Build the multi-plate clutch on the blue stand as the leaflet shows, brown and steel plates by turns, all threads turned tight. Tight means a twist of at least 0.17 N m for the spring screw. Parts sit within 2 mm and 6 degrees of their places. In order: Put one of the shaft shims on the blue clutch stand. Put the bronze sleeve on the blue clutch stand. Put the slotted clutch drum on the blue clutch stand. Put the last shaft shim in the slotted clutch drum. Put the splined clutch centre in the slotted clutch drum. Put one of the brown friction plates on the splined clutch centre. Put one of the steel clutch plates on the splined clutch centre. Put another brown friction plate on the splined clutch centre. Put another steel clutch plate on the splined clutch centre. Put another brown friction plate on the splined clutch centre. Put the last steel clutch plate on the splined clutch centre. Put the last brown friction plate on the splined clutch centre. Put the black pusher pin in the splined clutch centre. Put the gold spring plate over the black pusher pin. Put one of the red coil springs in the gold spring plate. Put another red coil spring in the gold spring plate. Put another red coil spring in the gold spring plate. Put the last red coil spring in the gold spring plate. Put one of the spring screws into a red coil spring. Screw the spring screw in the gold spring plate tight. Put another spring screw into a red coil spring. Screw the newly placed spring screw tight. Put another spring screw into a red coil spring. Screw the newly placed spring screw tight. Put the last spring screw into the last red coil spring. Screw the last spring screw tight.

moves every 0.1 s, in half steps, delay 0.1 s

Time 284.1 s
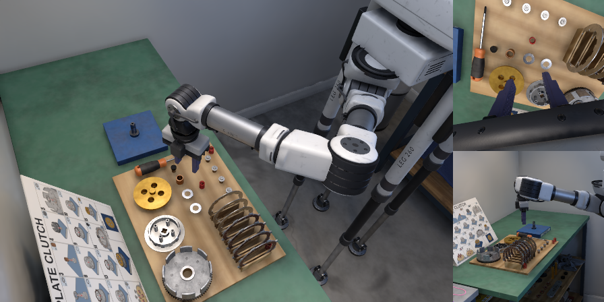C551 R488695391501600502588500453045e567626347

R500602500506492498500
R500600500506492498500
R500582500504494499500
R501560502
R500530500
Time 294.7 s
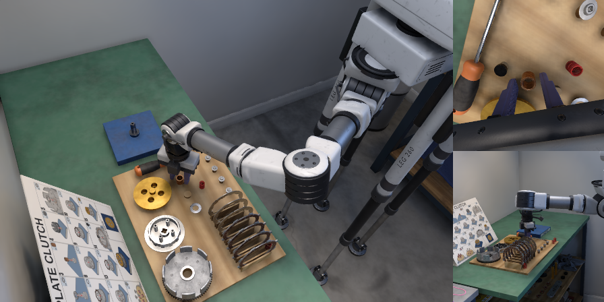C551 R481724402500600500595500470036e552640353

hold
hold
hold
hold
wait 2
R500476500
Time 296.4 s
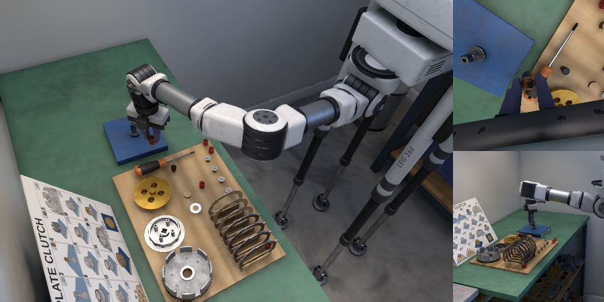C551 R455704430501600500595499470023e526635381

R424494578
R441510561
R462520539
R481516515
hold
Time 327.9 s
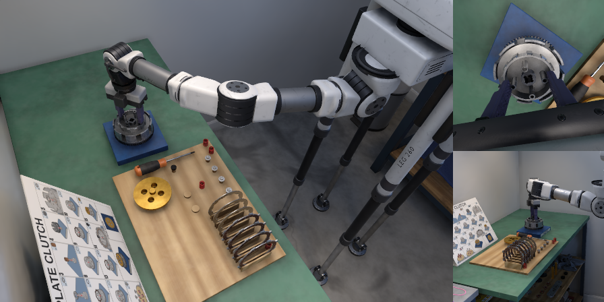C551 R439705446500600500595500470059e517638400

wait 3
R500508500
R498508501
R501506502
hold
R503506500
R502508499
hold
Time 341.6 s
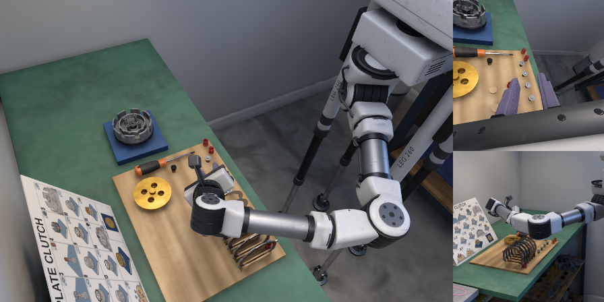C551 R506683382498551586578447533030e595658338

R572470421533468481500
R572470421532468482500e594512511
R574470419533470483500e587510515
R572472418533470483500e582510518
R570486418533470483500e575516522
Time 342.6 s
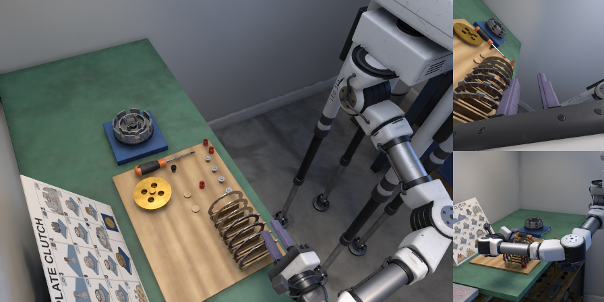C551 R541684342457505590539411524030e636670346

R524584473514486491500e504540515
R506568501509492495500e502530512
R496540514
R495516509
hold
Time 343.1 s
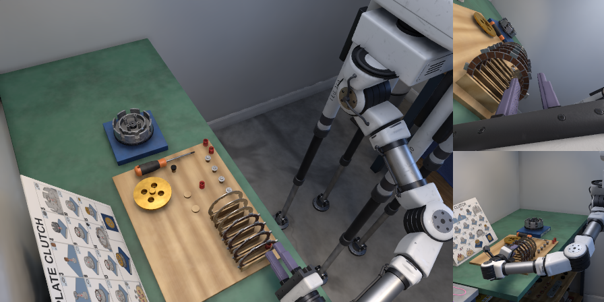C551 R545700339449499586533407519030e638680350

R498500501
hold
R497500505
R490502513497498500500
R487502519
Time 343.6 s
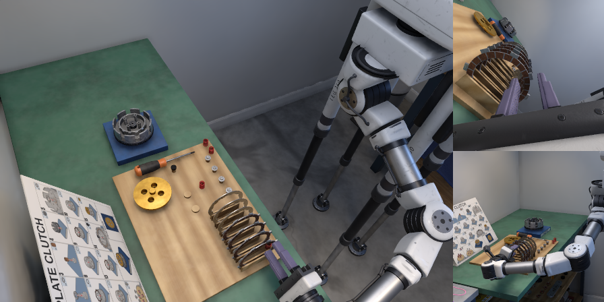C551 R544701340449500586533408520030e638680351

R488500517
R492500512
hold
hold
R502500499500500500470
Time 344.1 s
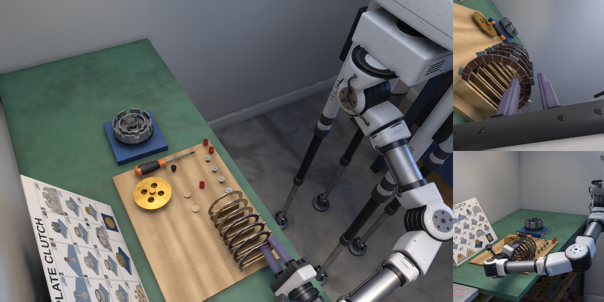C551 R542701343449501586533408520030e639680351

hold
R500500500
hold
hold
hold
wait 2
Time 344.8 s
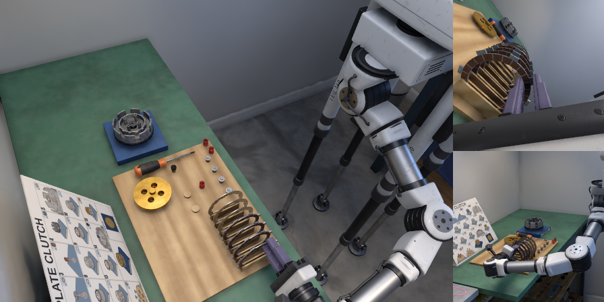C551 R542701343449501586533408520015e639680351

R500484500
R500466500
R500444500
R500430500
R500410500496502498500e514448489
R501396502489504496500e513430484
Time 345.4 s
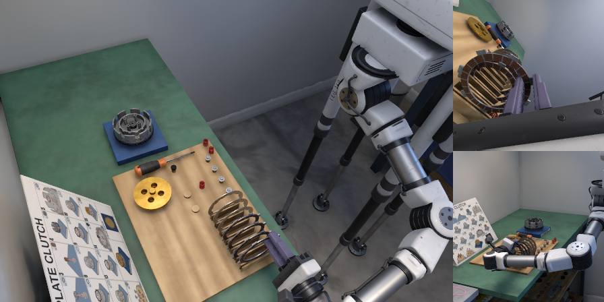C551 R542688343449501586532408521015e641673350

R498388507482504494500e509418482
R490394513478504492500e507416487
R469424538472506492500e497424487
R449460564470508491500e482434484
R435496581472508492500e475448485
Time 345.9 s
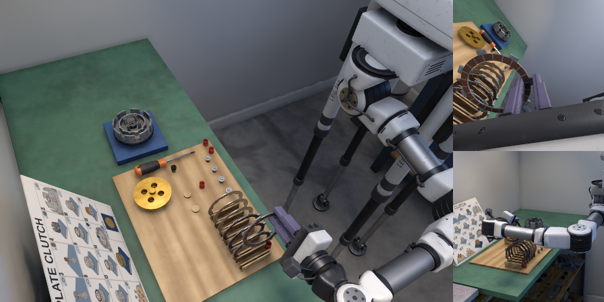C551 R539665346453519586528411535015e642656346

R430520585475506492500
R430532585477504493500
R430534585477504493500
R430534585477504493500
R427534585475506492500
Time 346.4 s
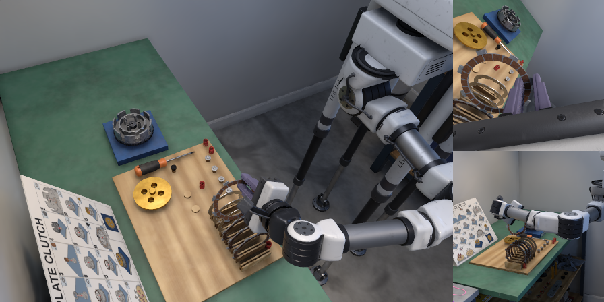C551 R520669370461543581524420555015e630645341

R429534584475506492500e422446484
R429534584474504493500
R430534582475504495500
R430532582477504493500
R430534582475506492500
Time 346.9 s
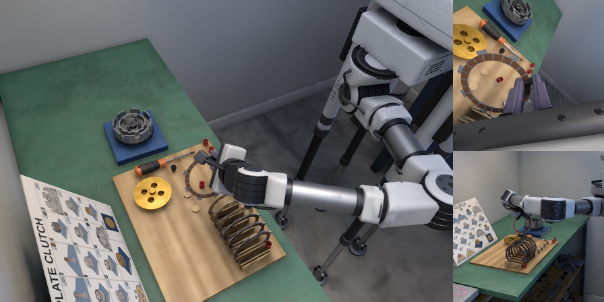C551 R501678392468563571523432570015e606631338

R429534581472506492500
R429536581470506491500
R431536580470506491500e368448543
R431536580470506491500e367470549
R429536578470506491500e369490555
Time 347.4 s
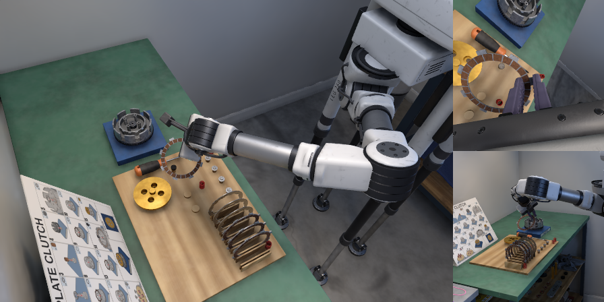C551 R483687414478581554522450584015e573618347

R429536578470506491500e370506562
R429534578470506491500e373510575
R429534578468506492500e376504591
R429534578467506491500e381500607
R429532578467508491500e390500621
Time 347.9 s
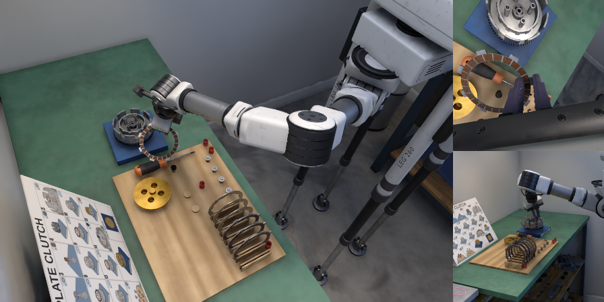C551 R465696435488594531524472593015e540619368

R428528579470508491500e398508632
R426522581470508491500
R428518577470506491500
R446520560475506495500
R465524539483504495500
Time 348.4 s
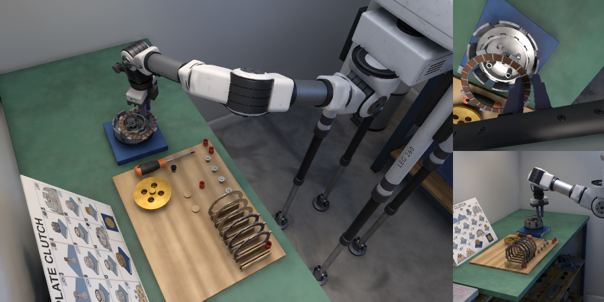C551 R447702455498600505529496596015e519625403

R484518515
R495508504497500500500
hold
hold
R498508501500498500500
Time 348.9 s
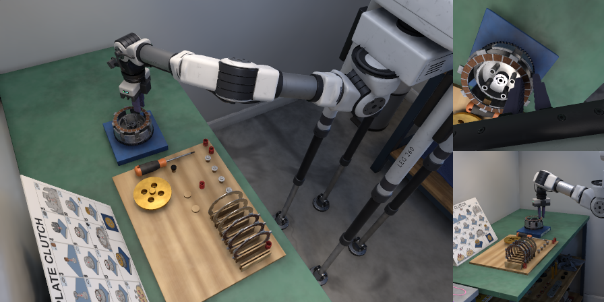C551 R444705459500600500530501595015e517627408

R496516501
R498520501500498500500
R500514500501498502510
R500508500501498502505
R499502498500500500500
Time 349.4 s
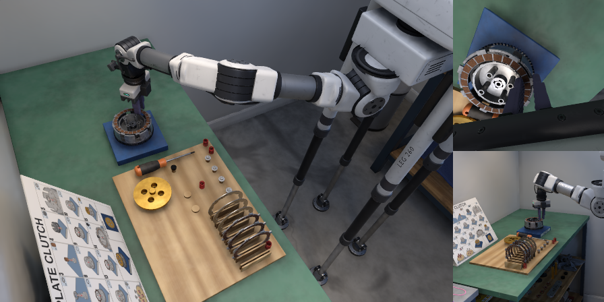C551 R443709459499600500528500596015e516629409

hold
hold
hold
hold
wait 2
R508480491499502498500
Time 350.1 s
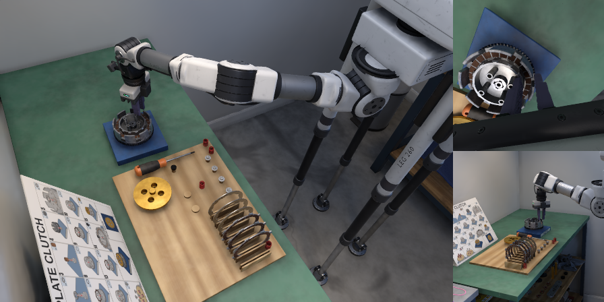C551 R443709459499600500528500596020e516629409

R518460478495504497504
R538456448488510492500
R556468423483516488500
R568486409479520486500
R571498406477522485500e526482443
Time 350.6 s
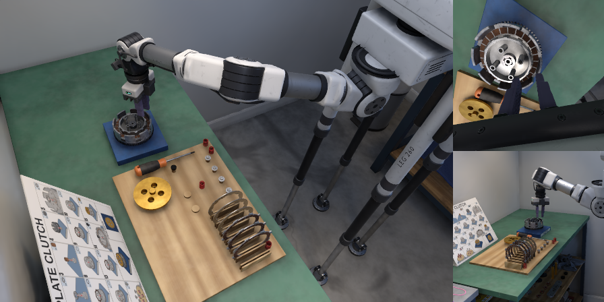C551 R452701447505599491537507593024e521620399

R571506406476522483500e524496441
R569510408478520482500e525508439
R569514408479520484500e527500444
R569516408477520485500e529494450
R569514408477522485500e529498450
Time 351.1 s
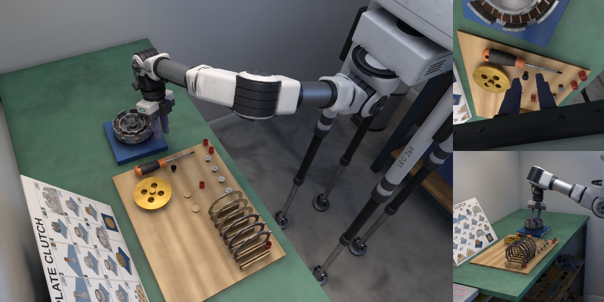C551 R470703423514594469555518582024e528619384

R568512409477520485500e532504448
R566514407477520485500e533496455
R566514407477520485500e534488462
R566510410477520485500e535486464
R566510410479520484500e537504454
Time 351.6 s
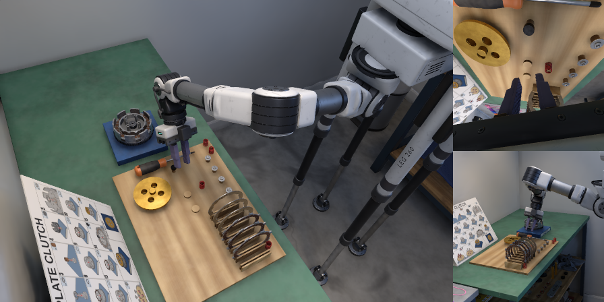C551 R487707399518584448571525565024e537617373

R565508409479520484500e540504454
R563510413481518487500e539496463
R550514428485512491500
R534520449493506495500
R515514475
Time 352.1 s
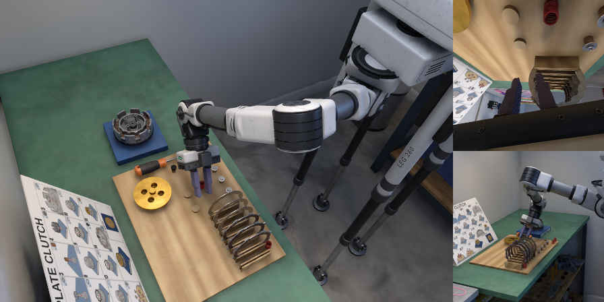C551 R502710378518572433583526550024e546617364

R505506491
hold
hold
R504502492498500501500e505510491
R508504481496502501500e512514483
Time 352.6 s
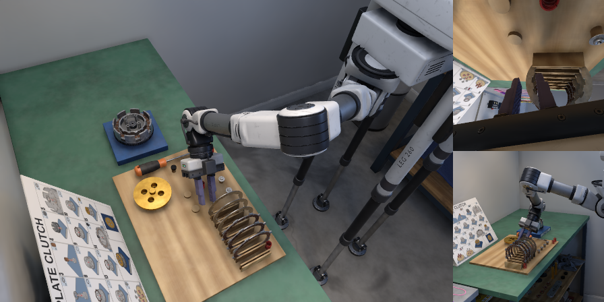C551 R503711375517572433583526549024e547618362

R511504478e516516479
R509504482e516514482
Re511508488
R502500496
hold
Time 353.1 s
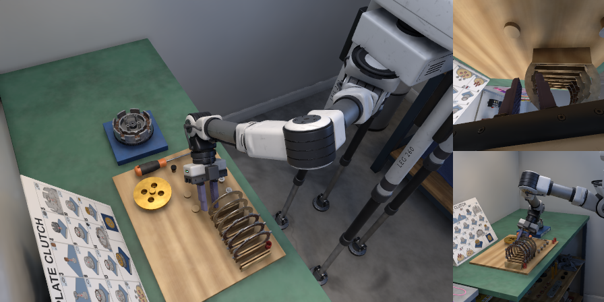C551 R505712371517571432583527548024e550621359

R500500500498500501475
hold
R500500500500500500500
hold
hold
hold
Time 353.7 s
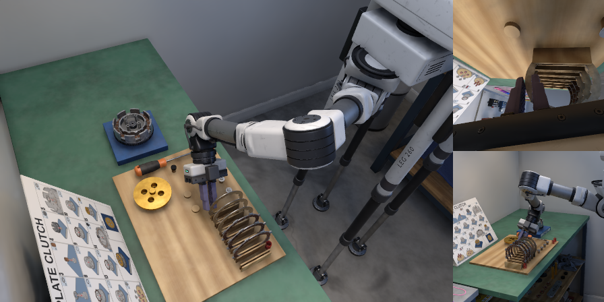C551 R505712371517571431583527548012e550621359

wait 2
R500484500
R500466500
R500444500
R497434503501500502500
R480444519510496510500
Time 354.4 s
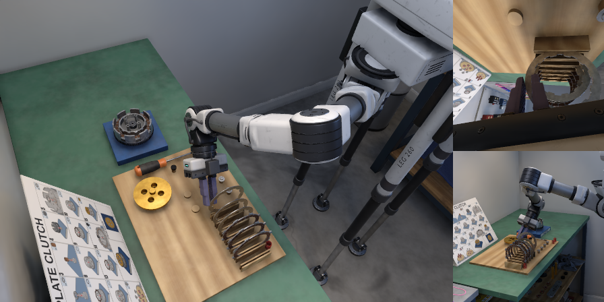C551 R505702371516571432583527548012e554614359

R458466540521494519500
R432488563531490529500e500530484
R417500575537488537500e495560475
R411502580541486541500e492560481
R409496582543486540500
